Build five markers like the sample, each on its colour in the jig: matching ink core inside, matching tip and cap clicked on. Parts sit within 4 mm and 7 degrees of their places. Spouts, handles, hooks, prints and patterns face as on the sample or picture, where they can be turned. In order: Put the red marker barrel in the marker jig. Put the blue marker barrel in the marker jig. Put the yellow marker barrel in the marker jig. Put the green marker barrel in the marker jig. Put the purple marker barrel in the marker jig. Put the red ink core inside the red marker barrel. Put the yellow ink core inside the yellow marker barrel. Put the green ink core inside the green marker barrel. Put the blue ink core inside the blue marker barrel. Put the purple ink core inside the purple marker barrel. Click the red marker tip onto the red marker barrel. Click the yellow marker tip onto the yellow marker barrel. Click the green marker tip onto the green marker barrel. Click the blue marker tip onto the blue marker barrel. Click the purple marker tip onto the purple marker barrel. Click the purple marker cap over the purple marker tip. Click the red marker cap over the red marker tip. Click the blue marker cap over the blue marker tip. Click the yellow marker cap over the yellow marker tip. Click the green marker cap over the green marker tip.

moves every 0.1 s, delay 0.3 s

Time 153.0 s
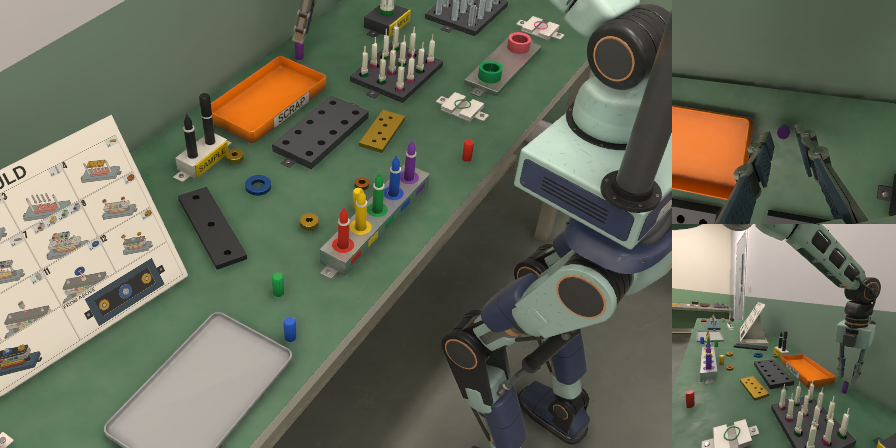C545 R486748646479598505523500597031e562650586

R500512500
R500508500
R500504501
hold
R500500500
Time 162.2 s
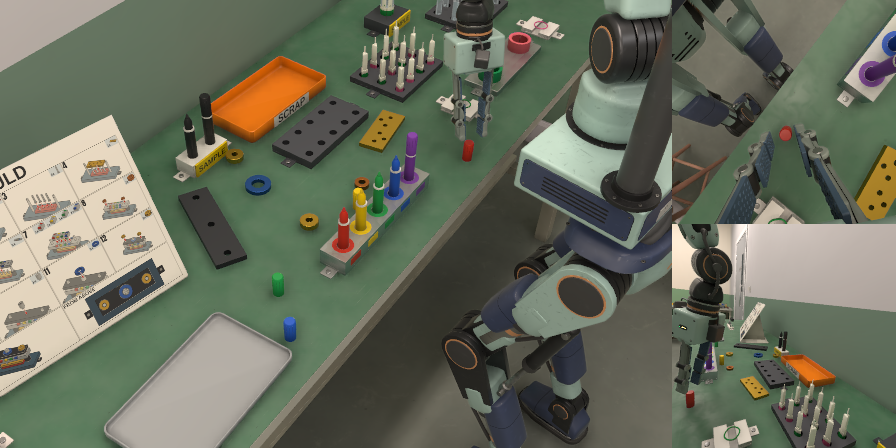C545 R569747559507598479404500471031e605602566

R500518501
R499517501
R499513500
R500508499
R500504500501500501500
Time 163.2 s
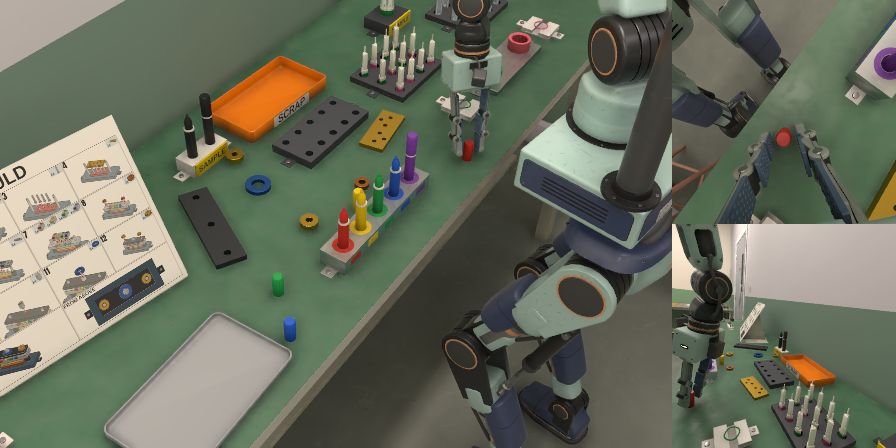C545 R568757559506598479404500471031e598608573

hold
hold
hold
hold
hold
hold
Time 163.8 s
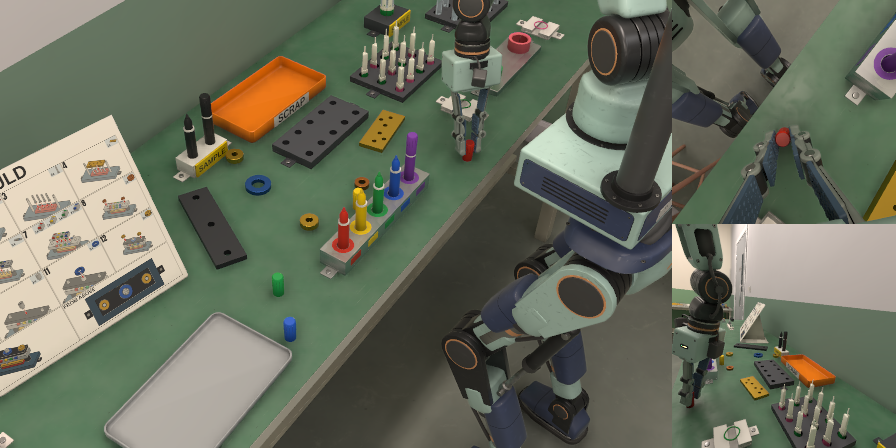C545 R568757559506598479404500471018e598608573

R500497500
R500491500
R499484498
R496477493499501499500
R490472484
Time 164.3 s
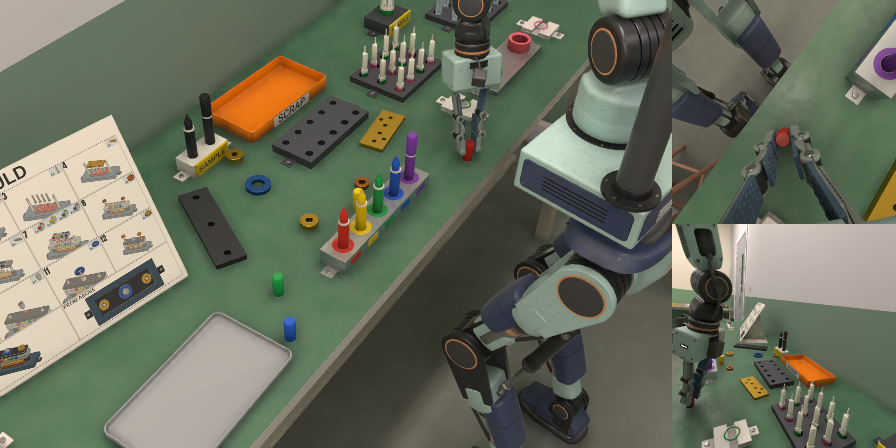C545 R568757559506598479404500471017e599607573

R484471474499501499500
R479473466499501499500
R476477461
R475480459498501500500
R475481457498501500500
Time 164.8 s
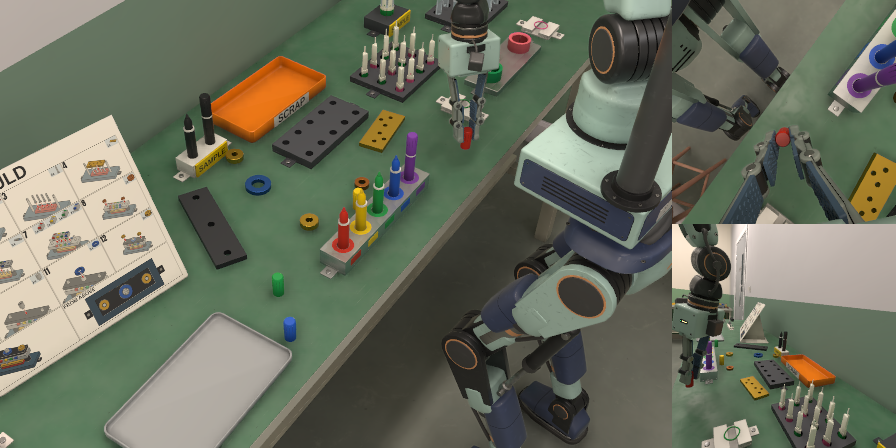C545 R564744553507598479404501472017e604600562

R473483458
R469486460
R465488463
R462490466
R460490468
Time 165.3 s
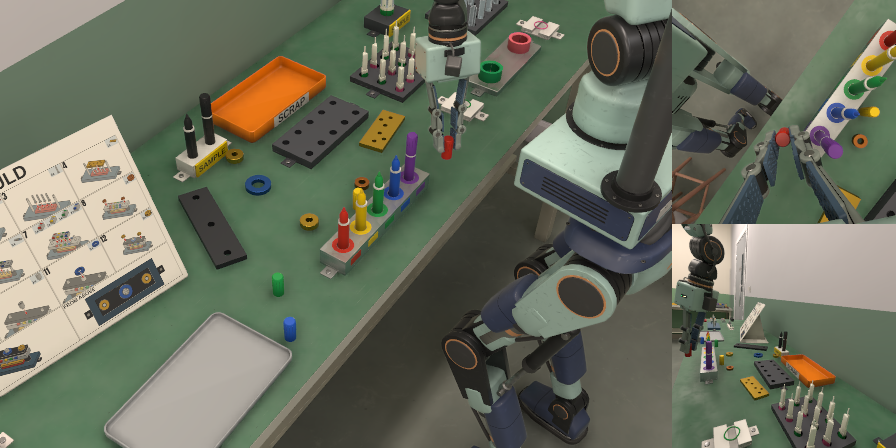C545 R551733531508597479404502474017e600595549

R459490469
R460491468
R460492468500499501500
R460493469
R461496471500499502500
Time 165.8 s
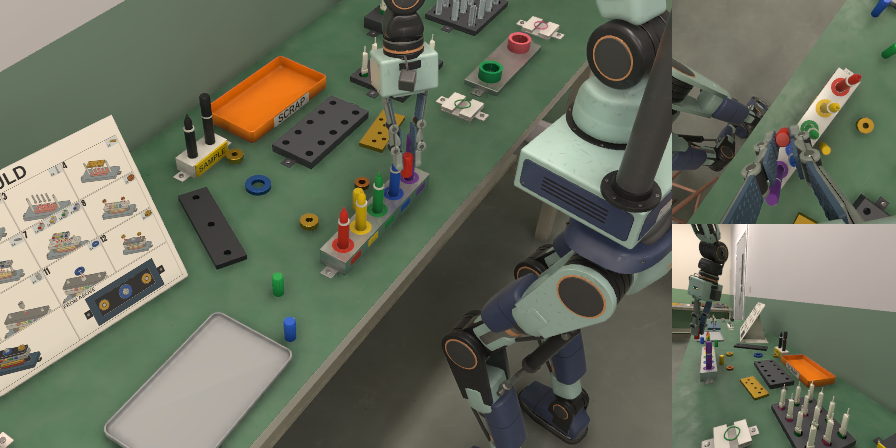C545 R533727514508597478404502474017e587599548

R467499475
R477503482
R486505490500500501500
R494505496500499501500
R498503499
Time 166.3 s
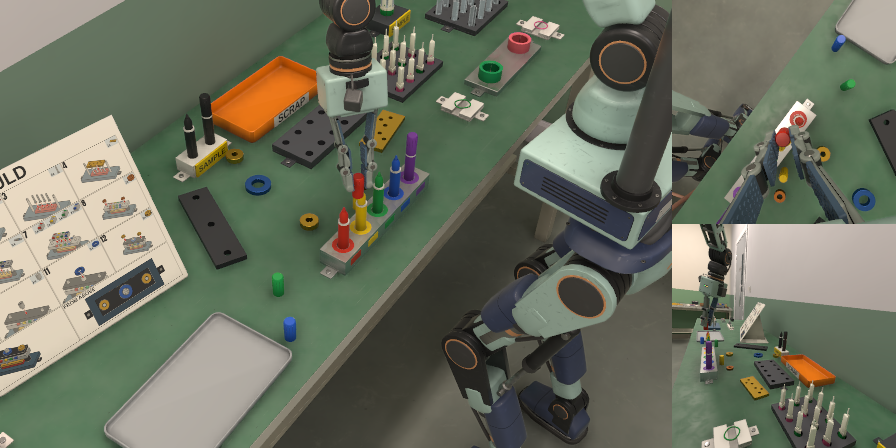C545 R512724497507597479404501472017e570607545

hold
hold
hold
R499504499
R499509499
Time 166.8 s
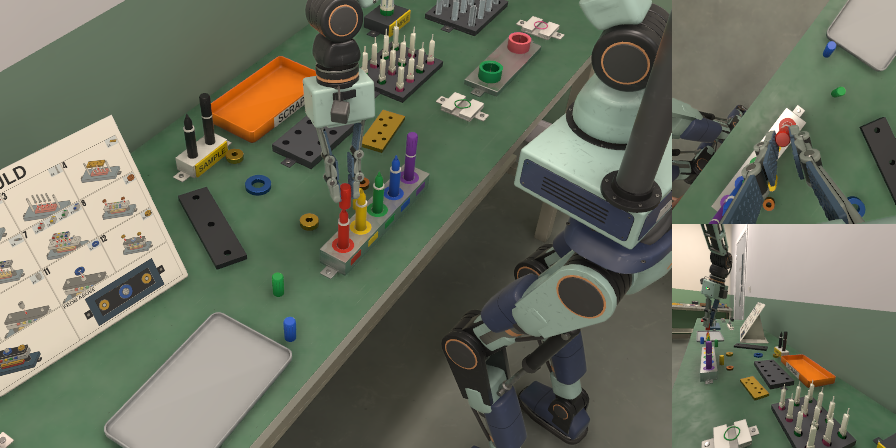C545 R507726493506598479404500471017e566609544

R499513499
R500515500
R500516500
R500515500
R500513499
R501512499
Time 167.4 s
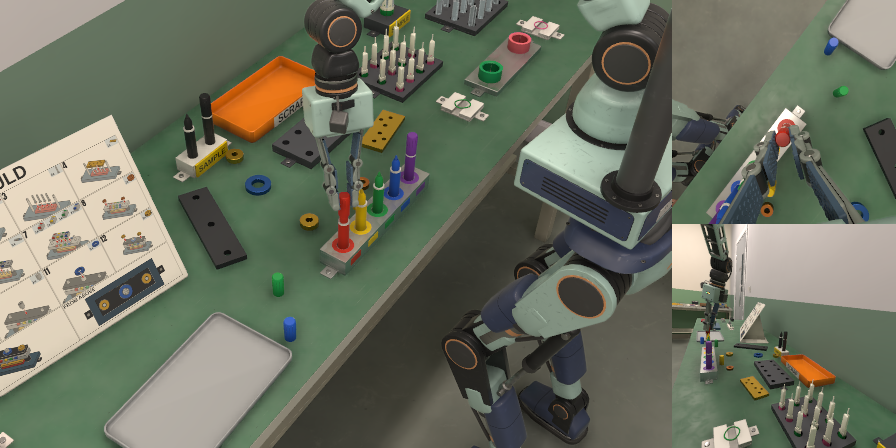C545 R506731493507598479404500471017e563612544

R501513500
hold
R501507501
R501500501
R501496500
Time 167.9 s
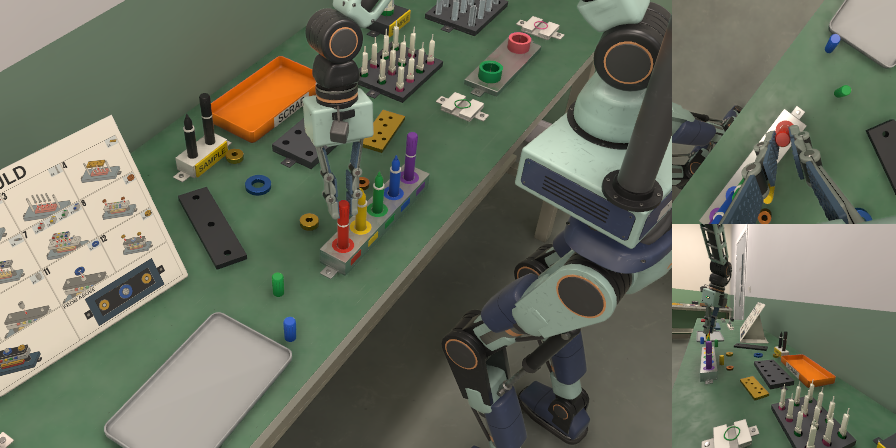C545 R506734492506598479404499471017e561613544

R500493500
R500494500
hold
hold
hold
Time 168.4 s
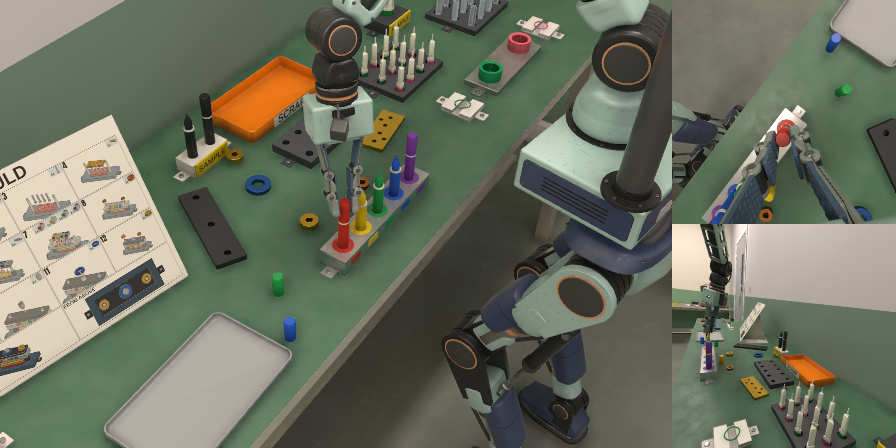C545 R506733493506598479404500471017e562612544

R500503500
R500506500500500500514
hold
hold
hold
R500499500
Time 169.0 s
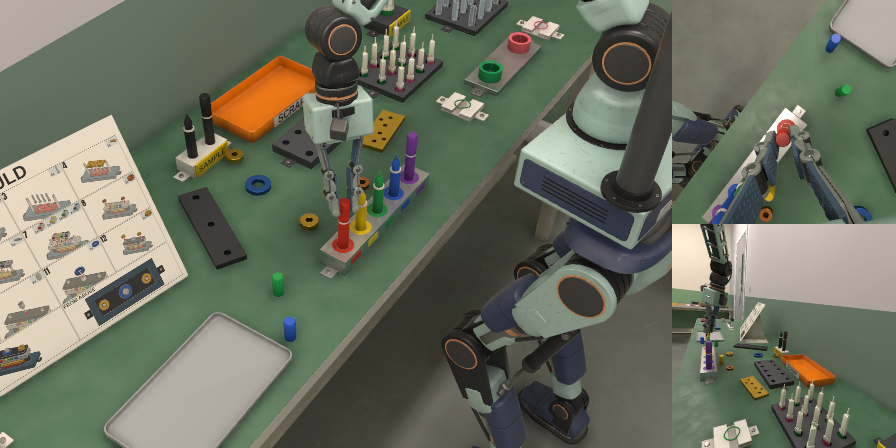C545 R506734493507598479404500471019e562613544

R499494502
R499487503
R498479504501500500500
R496474503502500501500
R493479494502500501500
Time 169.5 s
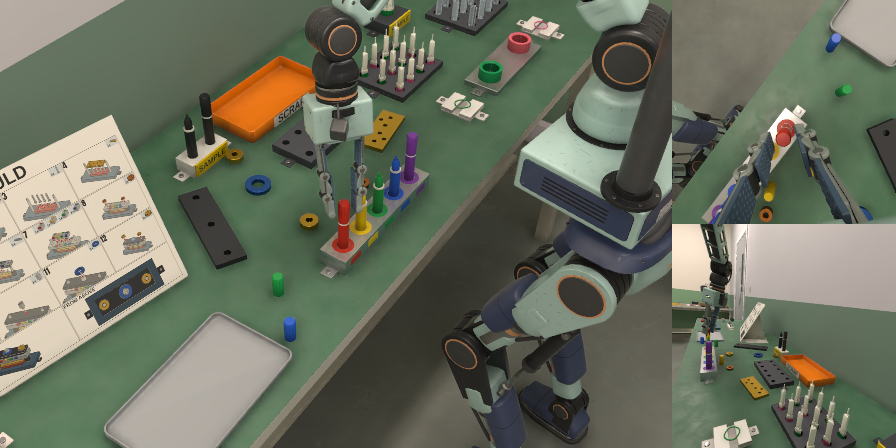C545 R506733493506598479404500471031e562612544

R489488483502500500500
R484502469504500500500
R481512460505500501500
R480518454505500502500
R480521454505501502500
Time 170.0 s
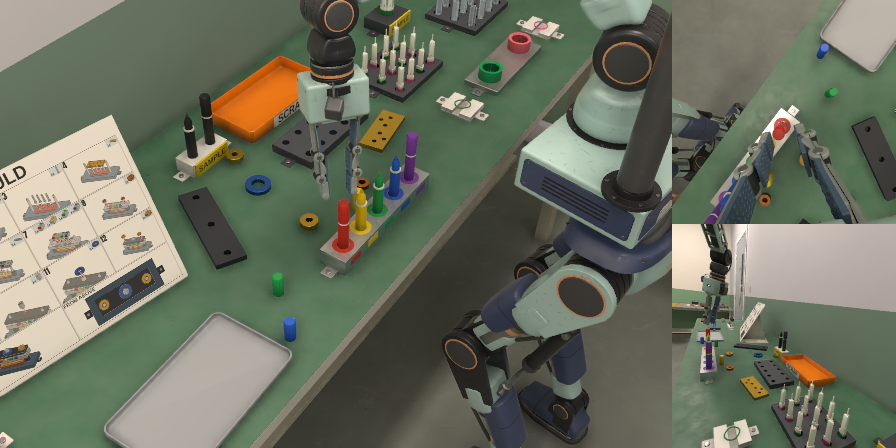C545 R503723491505598482404500471031e565609541

R481523454505501502500
R481525455505500502500
R481528458505500503500
R483529463505500503500
R488526473504500502500
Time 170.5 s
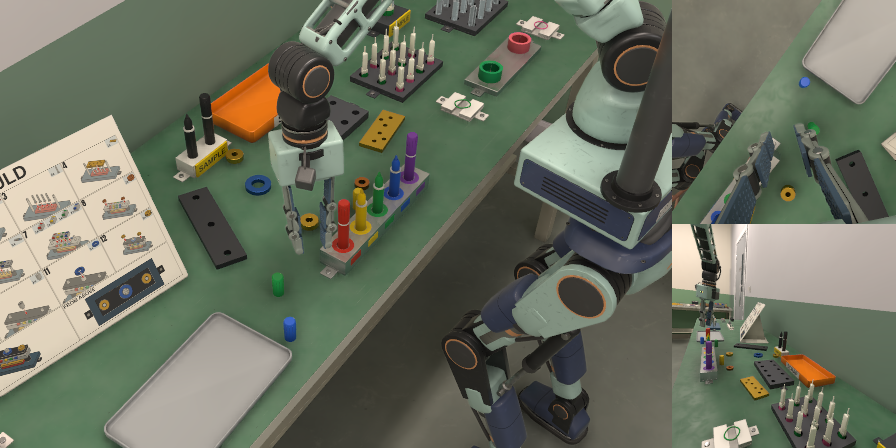C545 R493732467504600491404501472031e550620522

R493522484502500502500
R496515494
R498507498500500501500
hold
hold
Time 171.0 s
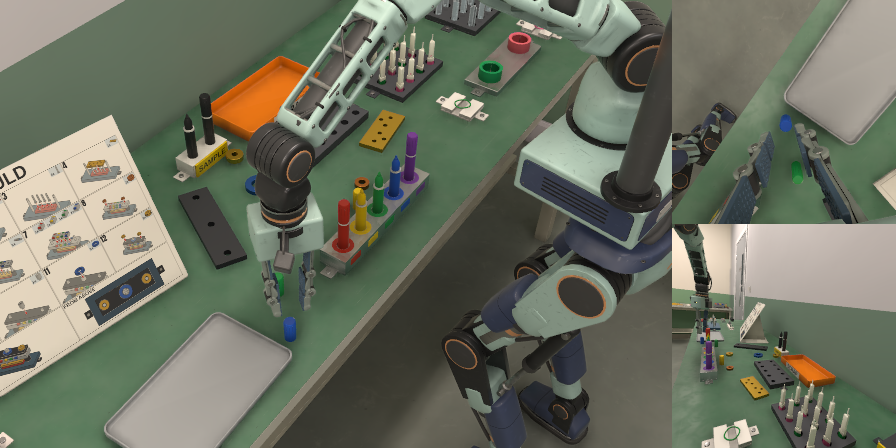C545 R486745450501600500404501471031e541636504

hold
R501506501
R501513501
R501519500
R500519499
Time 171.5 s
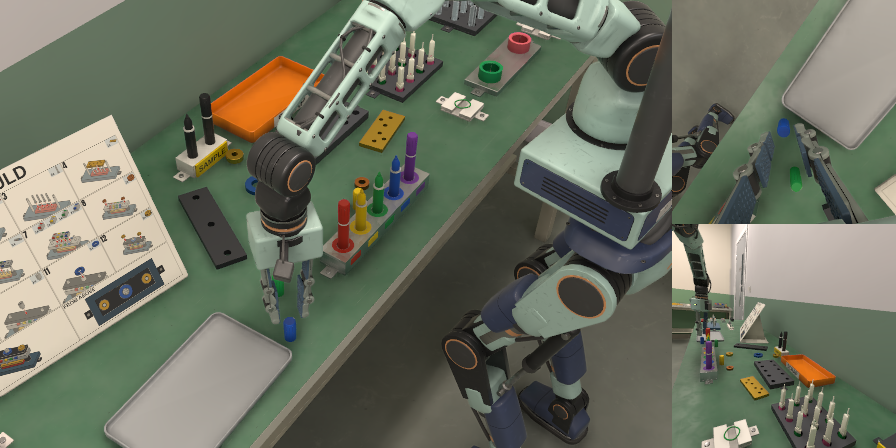C545 R485748449500600500404500471031e541637503

R500514500
R500507500
R500503500
hold
hold
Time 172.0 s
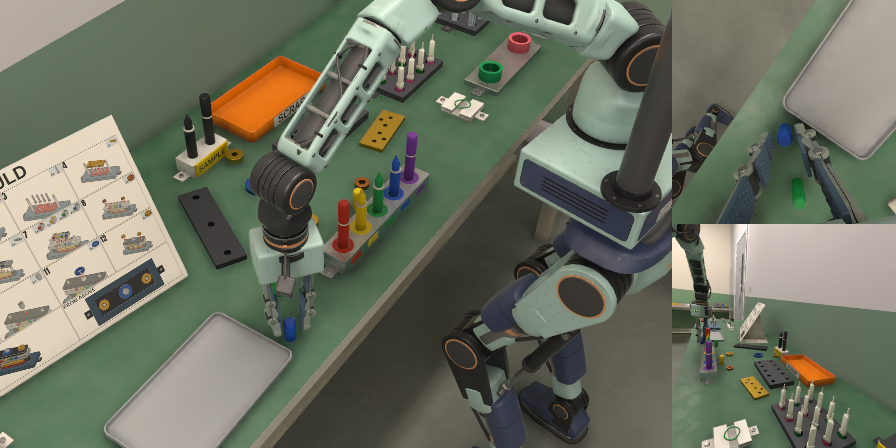C545 R485756450500600500404500471031e539641502

R500500500500500500477
hold
hold
hold
hold
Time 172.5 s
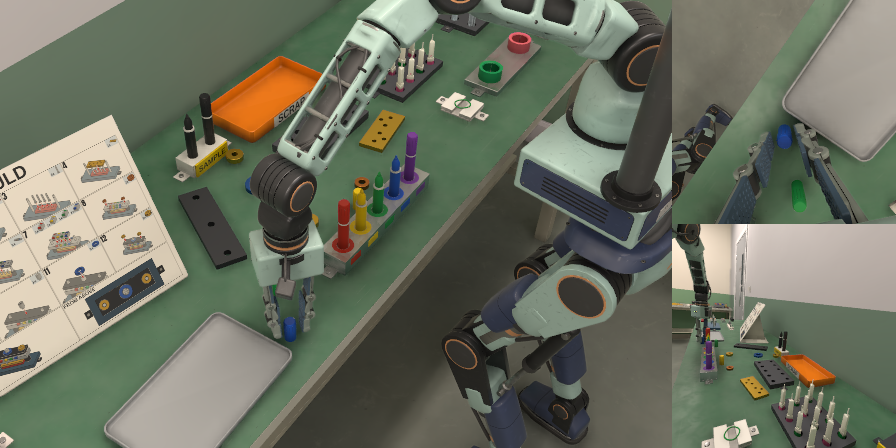C545 R485757450500600500404500471030e539641502

hold
R500499500
R500494500
R500488501
R503480504
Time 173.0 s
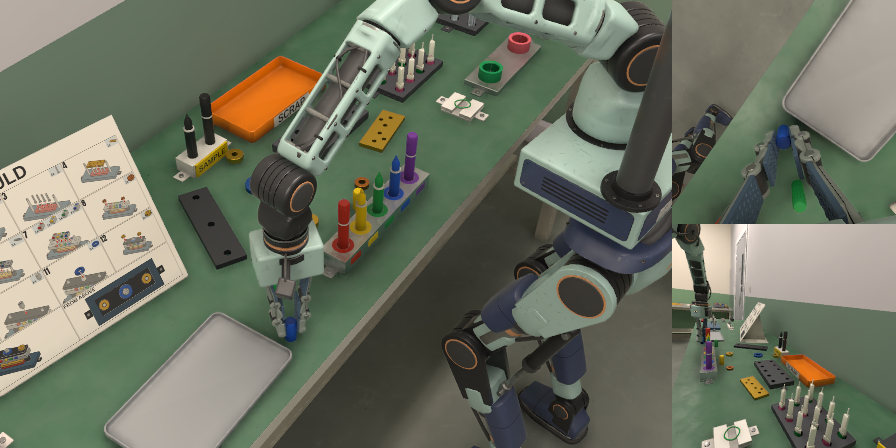C545 R485757450500600500404500471017e539641502

R507475508
R514473517
R521474526500501500500
R527477532
R530480535
